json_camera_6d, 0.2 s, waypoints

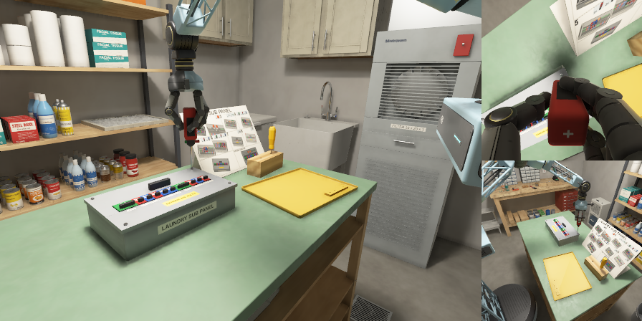R -180 -125 940, 1 95 32, 97 -9 24, 35, tips 0 -26 174, 30 5 177, 0 33 177, -30 1 177. Camera 424, 1 -95 -31
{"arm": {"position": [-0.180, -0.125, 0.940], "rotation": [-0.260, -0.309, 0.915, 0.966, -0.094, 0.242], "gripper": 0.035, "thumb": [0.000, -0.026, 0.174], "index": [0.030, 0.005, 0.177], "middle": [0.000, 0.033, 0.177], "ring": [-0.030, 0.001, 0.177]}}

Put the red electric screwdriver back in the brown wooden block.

{"arm": {"position": [-0.180, -0.132, 0.938], "rotation": [-0.275, -0.309, 0.911, 0.961, -0.098, 0.257], "gripper": 0.020, "thumb": [0.000, 0.000, 0.164], "index": [0.030, 0.000, 0.175], "middle": [0.000, -0.002, 0.163], "ring": [-0.030, 0.002, 0.177]}}
